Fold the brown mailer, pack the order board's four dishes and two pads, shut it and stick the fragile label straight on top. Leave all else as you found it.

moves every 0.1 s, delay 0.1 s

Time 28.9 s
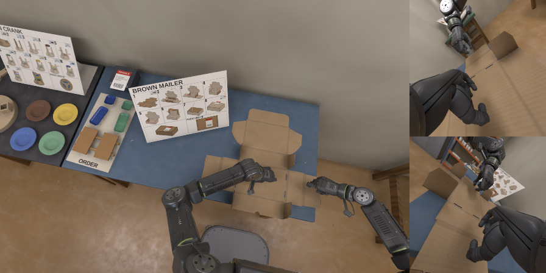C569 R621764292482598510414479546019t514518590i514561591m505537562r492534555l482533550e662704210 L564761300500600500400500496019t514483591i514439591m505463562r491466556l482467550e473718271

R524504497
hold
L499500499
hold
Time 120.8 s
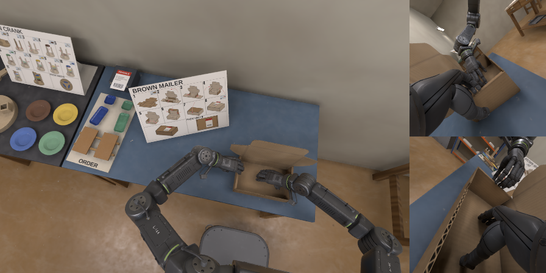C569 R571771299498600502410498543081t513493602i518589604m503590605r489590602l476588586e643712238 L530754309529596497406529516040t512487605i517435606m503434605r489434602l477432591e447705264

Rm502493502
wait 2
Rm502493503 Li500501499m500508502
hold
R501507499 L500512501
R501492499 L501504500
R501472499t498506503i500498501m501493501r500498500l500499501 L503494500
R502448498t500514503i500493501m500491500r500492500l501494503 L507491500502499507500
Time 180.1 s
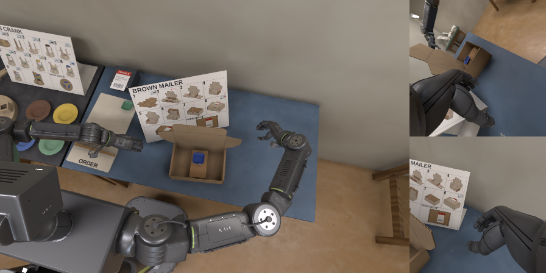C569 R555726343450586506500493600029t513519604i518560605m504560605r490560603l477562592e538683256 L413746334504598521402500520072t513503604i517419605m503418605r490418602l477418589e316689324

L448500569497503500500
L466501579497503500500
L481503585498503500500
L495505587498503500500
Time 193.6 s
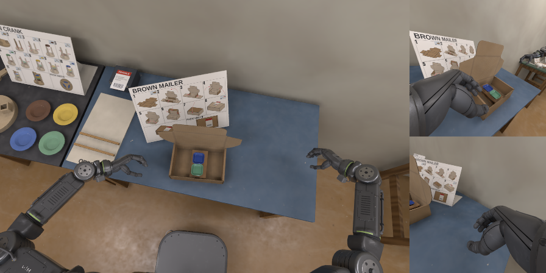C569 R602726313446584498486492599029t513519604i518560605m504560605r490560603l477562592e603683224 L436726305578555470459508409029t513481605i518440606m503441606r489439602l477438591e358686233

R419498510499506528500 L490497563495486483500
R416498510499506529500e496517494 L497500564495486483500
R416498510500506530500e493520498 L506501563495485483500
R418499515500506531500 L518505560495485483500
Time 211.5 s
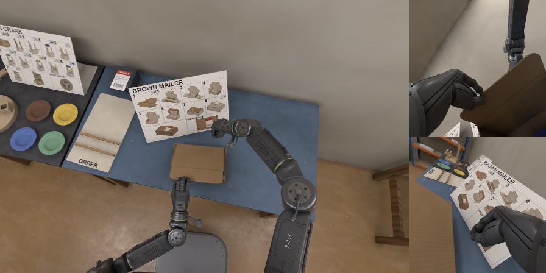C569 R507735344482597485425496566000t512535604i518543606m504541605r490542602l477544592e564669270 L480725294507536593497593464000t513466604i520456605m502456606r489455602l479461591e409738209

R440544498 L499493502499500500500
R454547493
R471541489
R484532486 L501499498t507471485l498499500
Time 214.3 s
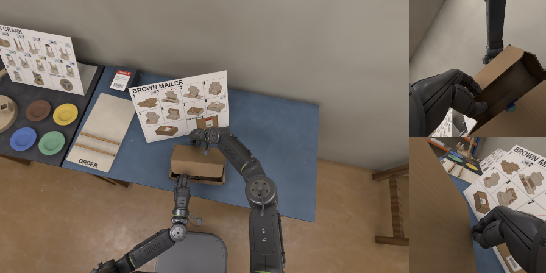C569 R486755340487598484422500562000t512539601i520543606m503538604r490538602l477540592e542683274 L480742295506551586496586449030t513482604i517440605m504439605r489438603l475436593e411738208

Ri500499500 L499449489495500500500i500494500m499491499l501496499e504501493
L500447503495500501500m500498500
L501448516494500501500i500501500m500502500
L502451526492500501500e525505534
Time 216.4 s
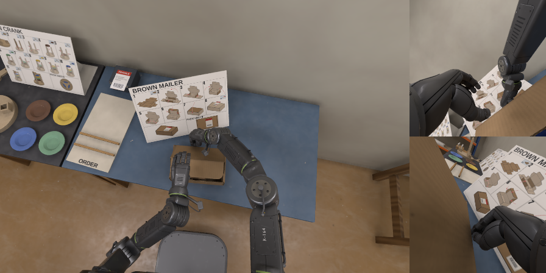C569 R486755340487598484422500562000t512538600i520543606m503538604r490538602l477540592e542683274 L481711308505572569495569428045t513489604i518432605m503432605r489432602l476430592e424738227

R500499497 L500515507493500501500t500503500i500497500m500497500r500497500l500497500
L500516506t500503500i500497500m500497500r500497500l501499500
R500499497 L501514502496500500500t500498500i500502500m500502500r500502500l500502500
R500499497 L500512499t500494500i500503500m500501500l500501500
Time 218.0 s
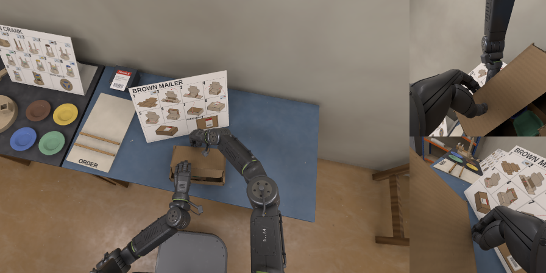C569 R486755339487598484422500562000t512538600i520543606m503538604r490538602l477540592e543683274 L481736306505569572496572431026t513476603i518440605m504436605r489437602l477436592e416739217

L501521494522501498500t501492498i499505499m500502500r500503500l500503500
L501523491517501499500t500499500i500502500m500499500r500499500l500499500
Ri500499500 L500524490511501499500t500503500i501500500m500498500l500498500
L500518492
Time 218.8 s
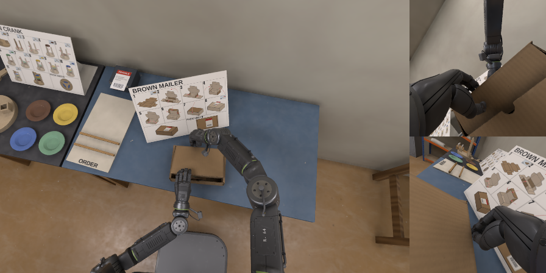C569 R486755339487598484422500562000t513538600i520543606m503538604r490538602l477540592e543683274 L481745303507549587497587451025t512475602i518438605m504437604r489437602l477437592e413739212

Li500503500m500502500
L500499500496500501500t501501501i500501500m500501500r500499500l500499500
L500499498489500501500
L500499497482500502500t501503500i500499499m500498500r500497500l500498500
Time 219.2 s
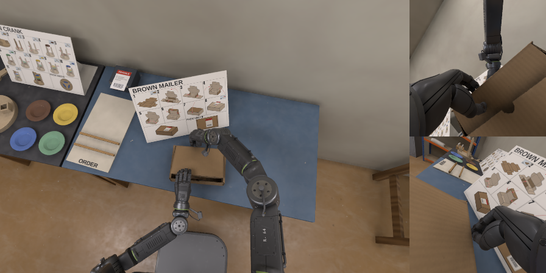C569 R486755339487598484422500562000t513538600i520543606m503538604r490538602l477540592e543683274 L481745303507551586496586449026t512477603i518439605m504438605r489437602l477436592e413739212

L500498496478500502500t501503500l500498500
R506490500 L501498495476500502500t501503500i500499499m500497500r500498500l500497500
R515475505500501500500 L501499494475500502500t501502500i500499500
R527461504500503500500i499498499 L501502493475500502500t501502500i500499500r500498500l500498500
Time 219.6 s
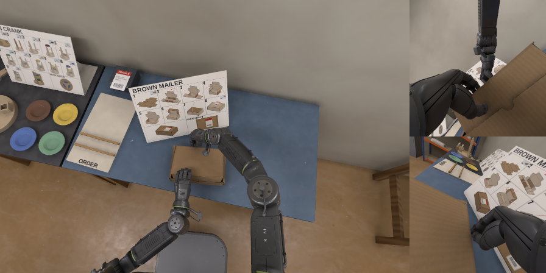C569 R486754340487598484422500562000t513538600i520543606m503538604r490538602l477540592e543683274 L481746301505571571495571430032t513480603i518436604m504435605r489435602l477434592e415739209

R538455499500504500500m500502501r500504500l500504500e541465497 L501506492475501502500t500501500
R545458488500505500500e551461492 L501511492475501503500t499500500
R549464478500505500500i500499500e557462484 L500514493475501503500
R550473468499505500500e559465476 L500514494478500502500
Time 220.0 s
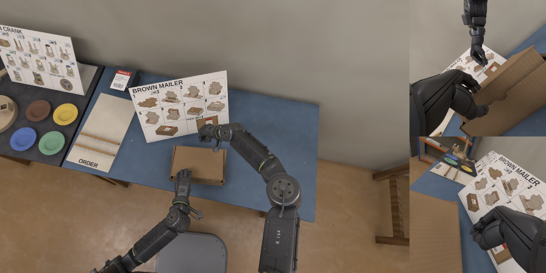C569 R498741339487598485424500565000t513538600i520543606m504538604r490542602l477543592e555672273 L481749299504587548494548413035t513481603i518434604m503432605r489433602l477432592e418740211

R549483459499505500500e557471471 L500513496485500501500i501502501m500503500
R548490453499505500500e554475467 L500511497491500501500i500501501
R547494451499505500500e552479462 L500511498495500501500m500504499
R546496450499505500500e548484460 L499509498497500500500
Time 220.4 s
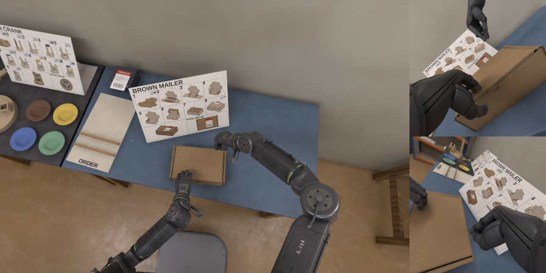C569 R514735327486598486428500570000t513538600i520543606m504538604r490542602l477544592e574661265 L481753297503594533493533406035t513481603i518435605m503433605r489433602l477432592e421739213

R546496450499505501500e547491455 L499506499498500500500i500501499m500503499
R545497450499505501500e546500450
R545497450499505500500e544506445
R537497458499504500500e535509451 L493491497503500500500i500502500m500502501
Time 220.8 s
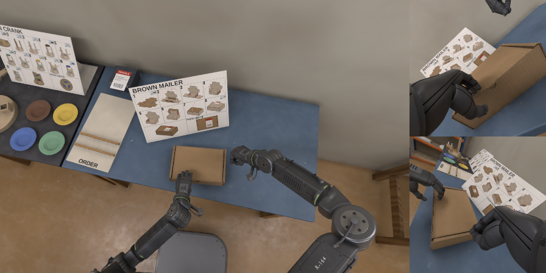C569 R530734312484598487433499574000t513538600i520543606m504538604r490542602l477544592e590657251 L481755297503595531493531405034t513481603i518434605m503435604r489433602l477432592e421740214

R524498473i499498499 L483470491509500499500
L466457487514500498500t500501500m500501501
R502499495 L446457486517500498500t500504501i500499501m500498501
L431468487518499498500t500505501
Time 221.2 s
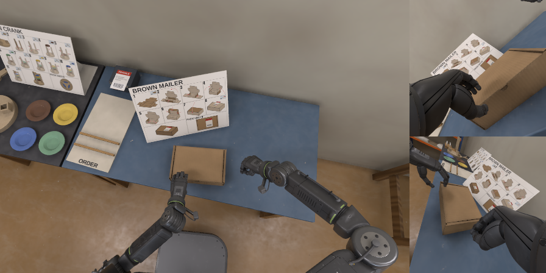C569 R538733304484598487435499576000t513538600i520543606m504538604r490542602l477544592e600659238 L475746295503592540493540409033t513481603i518436605m503436605r489433602l477432592e416739211

L422477491518499499500t500505501m500498500l500499500
L420485495517499499500t500498500i500505500m500504500r500505500l500504500e424461465
Rt497488502i500501500m500503501 L419491501517498499500t500492499i500504499m500503499r500506500l500505500e433456465
Rt497491502 L419496506516497500500t500498500i500502500m500502500r500502500l500501500e446456464
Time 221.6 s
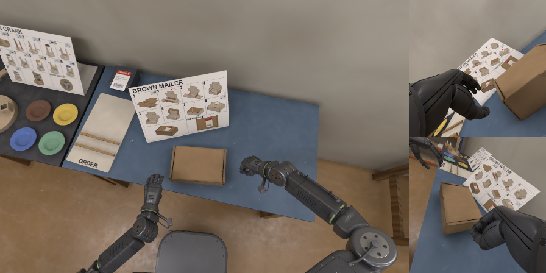C569 R538733303484598487435500576000t513538600i520543606m504538604r490542602l477544592e600659238 L450739292504582557495557418035t513484604i518437606m503436605r489436602l477434592e392731201

L419499509516497500500t500497500i500503500m500501500r500502500l500502500e461460464
Rt499496502i499500501 L419501511516497500500t501489498i499508499m500504500e478469463
Ri499499500 L418502512516496500500t500499500i500502500m500501500e497483461
Rt501499501 L431503509513497500500t500503500i500498500m500501500e510495467
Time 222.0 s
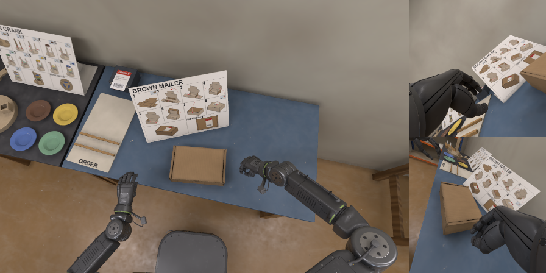C569 R538733303484598487435500576002t510529602i519544606m504541605r490542602l477544592e600659238 L424738296503571570498571429022t513476603i517443605m503439605r489438602l476437592e378718189

Rt502502500i499496499m500499500 L455503504t499507501e512501478
Rt503513495i499491496m500496498 Li500498500
Rt504523490i498486493m500493496
Rt503522489i498487493
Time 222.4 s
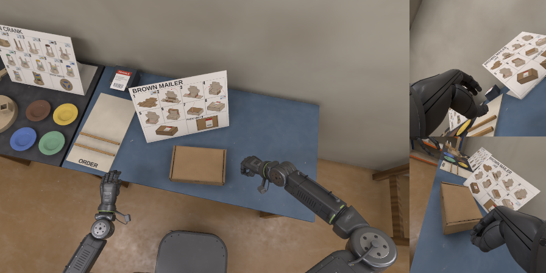C569 R538733303484598487435500576000t512533601i518539604m503539604r490542602l477544592e600659238 L410739298501565576499576435030t513482604i518439605m503439605r489439602l476437592e380716181

Rt502512495i499493497m501497498
Rt502502500i501497499m501500500 L499500499
Rt501493502i501502501m501502501 B505506498
Rm500501501 B513515495
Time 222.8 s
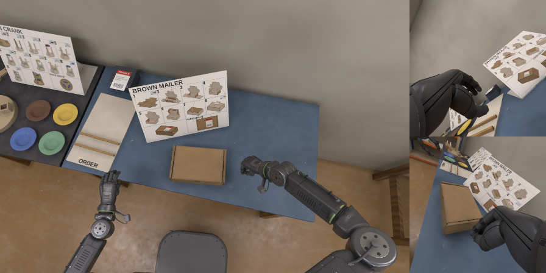C569 R538733303484598487435500576000t511535601i519539604m503540604r490542602l477544592e600659238 L409739298501564577500577436030t512482604i518439605m503439605r489439602l476437592e380717181

B522526492
Rt501503499i499498499m500499499 B529534490
Rt502515495i499492497m501496498 B535541487
Rt504524489i498487493m501493496 B539545486
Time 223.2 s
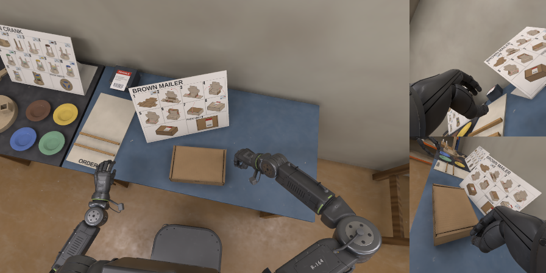C569 R530733313484598487437500578000t512532602i518540605m503540604r490542602l477544592e591659245 L401739311503564577498577436030t512482604i518439605m503439605r489439602l476437592e371717192

Rt503518492i498489495m501495497 B540546486
Rt502507497i498495497m500497498 B538544486
Rt501498501i501499500m500499500 B534540487
Rt501494501i502501500m499501500 B528533490
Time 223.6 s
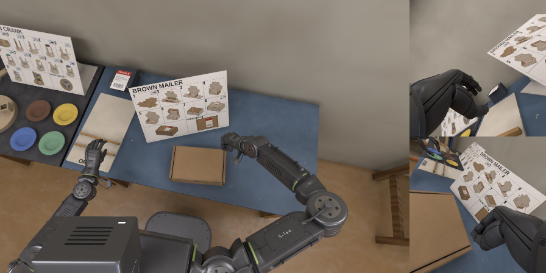C569 R517733330483598488440500580000t511536601i517540605m504540604r490542602l477544592e576659259 L388739334506565576495576436030t512482604i518439605m503439605r489439602l476437592e354717216

B520524493
Rt500496501 B511513496
hold
Ri501502501
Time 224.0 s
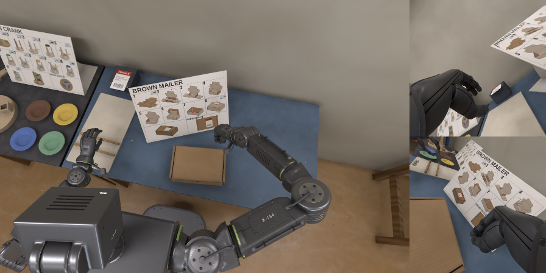C569 R511733338483598488442500581000t511531602i518538604m503541604r490542602l477544592e568659266 L383739344508565576494576436030t512482604i518439605m503439605r489439602l476437592e344716228

Rt501503499i501501500m500499500
Rt503514495i500494498m501496499
Rt504523489i498488494m501493497
Rt503519491i498490495m501494497
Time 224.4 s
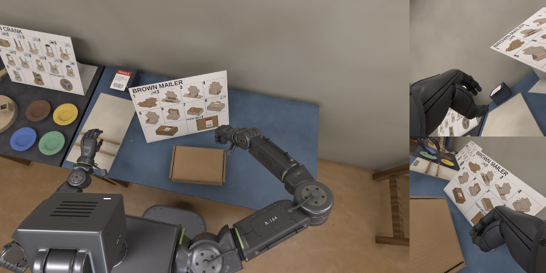C569 R512733337483598488442500581000t511535601i519538604m504540605r490542602l477544592e568659266 L384739343508564576494577436030t512482604i518439605m503439605r489439602l476437592e345717229

Rt502508497i499495498m500496498
Rt502498500i502500500m500499499
Rt502494502i503502501m499500500
Ri500503501
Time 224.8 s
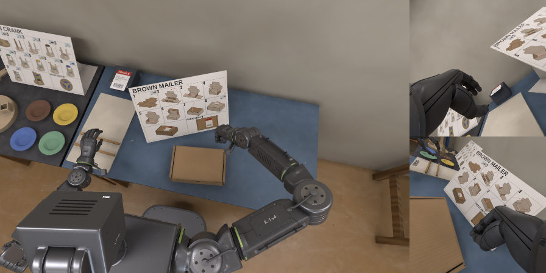C569 R512733337483598488442500581000t511535601i519538604m503541605r490542602l477544592e568659266 L383739343508564576494577436030t512482604i518439605m503439605r489439602l476437592e344717229

hold
hold
Rt502509497i500496498m501497498
Rt503519492i499490496m501494497 L499500501
Rt504523488i498488494m501493496 L497502519501501500500
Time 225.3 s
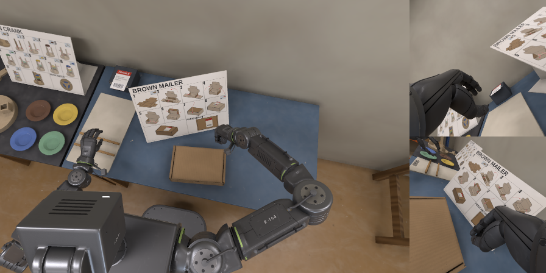C569 R512733337483598488442500581000t511532602i519539605m503541605r490542602l477544592e568659266 L383739343508564576494577436030t512482604i518439605m503439605r489439602l476437592e344717229

Rt503514494i497495498m500496498 L493505541502503500500
Rt501503499i498501500m500498499 L491508558503504500500
Rt501493502i501504501m501500500 L489509566504504499500e516525552
Rt500493502m501500500 L490509568504504499500e530530552
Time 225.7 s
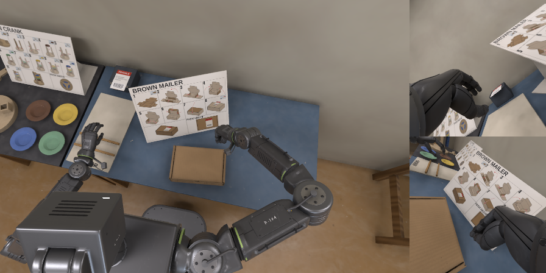C569 R512733337483598488442500581000t511538600i518537604m503541605r490542602l477544592e568659266 L382740353510563577492578438030t512482604i518439605m503439605r489439602l476437592e344720238

Ri501504501 L492509569504504499500
L497511569503504500500e571539556
L503515568503504500500e580532563
L510518567503504499500e575518570
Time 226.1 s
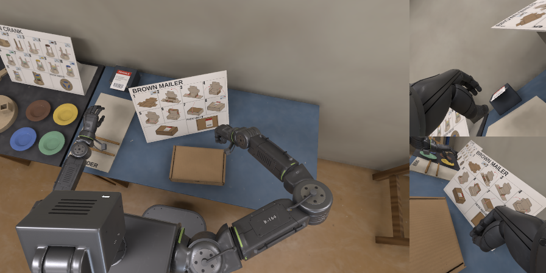C569 R512733337483598488442500581000t510534601i518538604m504541605r490542602l477544592e568659266 L379743376513559580490581442030t512482604i518439605m503439605r489439602l476437592e359731255

Rt501498500 L514518564503504499500
L513513546503503499500
Ri501503501 L510506525
L505502509
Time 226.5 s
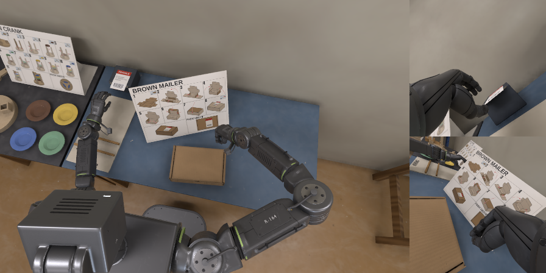C569 R512733337483598488442500581000t510532602i518538604m504541605r490542602l477544592e568659266 L382749397518556581488583445030t512482604i518439605m503439605r489439602l476437592e380735276

Rt502509497i500498499m500497498
Rt503519493i499492497m500494497
Rt503521491i499491496m500494497
Rt502510496i498498499m500496498 L501505507501500499500
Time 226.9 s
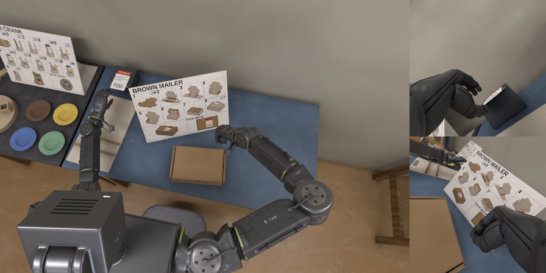C569 R512733337483598488442500581000t511535601i520536603m503540604r490542602l477544592e568659266 L383749399518556581488583446030t512482604i518439605m503439605r489439602l476437592e382735280

Rt501499500i500503501m501498499 L503514522505500499500
Rt502494502i503505502m501499500 L507517532507500498500
Ri502505502 L510513534
L510506528503500499500
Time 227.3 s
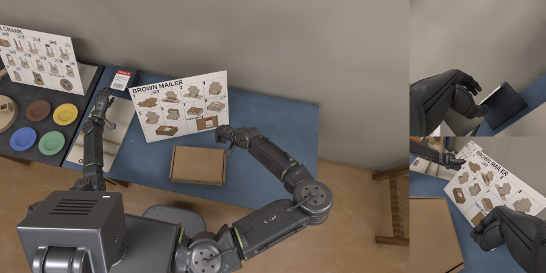C569 R512733337483598488442500581000t510536601i518537604m503541605r490542602l477544592e568659266 L383753405519552583488585449030t512482604i518439605m503439605r489439602l476437592e387732288

Rm500499499 L507501521
Rt500502499i500499500m500498499 L504499514t500495500i500505500m500505500r500505500l500505500
Rt502513495i499492497m501496498 L502499508
Rt503522489i498487494m501493496 Li500505500m500505500r500505500l500505500
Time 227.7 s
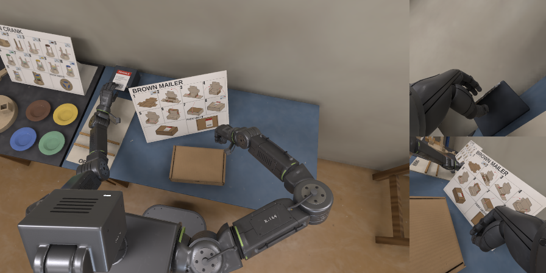C569 R512733337483598488442500581000t511533602i519541605m503541605r490542602l477544592e568659266 L386755413519550585489587452028t512481604i518440605m503440605r489440602l476438592e389724300

Rt502519491i498489495m501494496 Lt500496500i500505500m500505500r500505500l501506500
Rt501508496i499495498m500496498 Lt500497500i500505500m500505500r500505500l501506500
Rt502499500i504500500m500498499 Lt500497500i500505500m500505500r500505500l500506500
Rt502494501i504503501m499499499 Lt500496500i500505500m500505500r500506500l500506500
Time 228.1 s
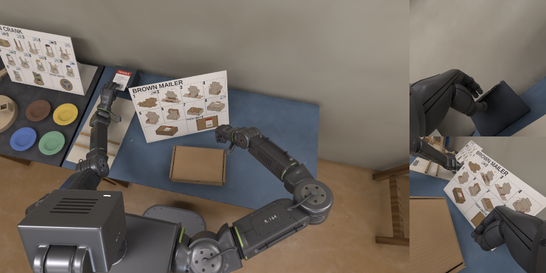C569 R512733337483598488442500581000t508537600i515538604m504542606r490542602l477544592e568659266 L386755415519550584489587451016t513476604i518447605m503447605r489447602l477446592e389723301

Ri502503501 Lt500496500i500505500m500505500r500506500l500506500
Lt500496500i500505500m500505500r500506500l500506500
Lt500496500i500506500m500501500r500506500l500505500
Lt500496500i500500499
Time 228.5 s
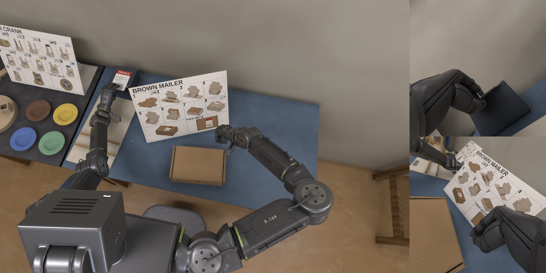C569 R512733337483598488442500581000t510533601i519538604m503541605r490542602l477544592e568659266 L386755415519550584489587451007t513471604i518452606m503452606r489454602l477453592e389723301

Rt501508498i500498499m500497499 Lt500496500i500499499r500501499
Rt503518492i499493496m501494497 L499498497t500495500i500499499m500499500
Rt503520491i499491496m501494497 L498491494t500495500
Rt502509496i499499499m501496498 L496479489t500497499i500502500m500502500
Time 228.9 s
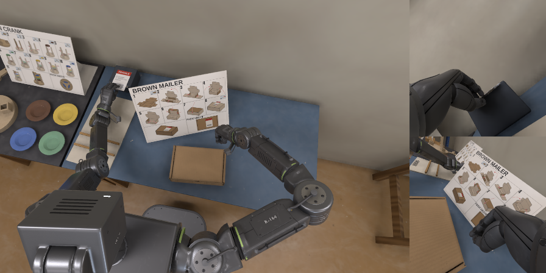C569 R512733337483598488442500581000t510535600i519536603m503541605r490542602l477544592e568659266 L386755414519550584489587451003t513468605i518452605m503452606r489455603l477456592e389723301

Rt501499500i501505502m500498499 L495463482t500493497i499505499m500504499r501502499
Rt502494502i504507503m500499500 L493450472t501488494i499507497m500505498e477525454
Rt501495502 L491441459t501487494i499508497m500505498e456522444
L489446445501499499500e439515436
